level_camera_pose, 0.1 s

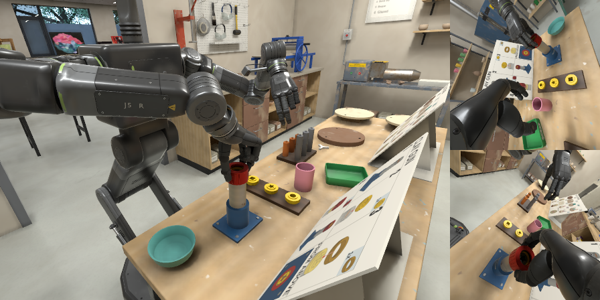R 18 279 478, 0 100 -1, 66 0 75, 48, tips 15 15 124, 24 78 125, 6 78 125, -10 42 56, -22 42 51. L 186 223 714, 30 95 -5, 16 0 99, 58, tips 15 -10 124, 24 -83 125, 6 -83 125, -10 -40 66, -21 -39 60. Base. Camera 1247, -2 42 91, 100 4 0
R505570369500600499566500575048t500500500i500500500m500500500r500500500l500500500 L547556429530595495516500599058t500500500i500500500m500500500r500500500l500500500 B500500500

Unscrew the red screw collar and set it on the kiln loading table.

R505570369500600499526501597033t500513498i499491499m500493499r500499501 Lm500499501l501500500
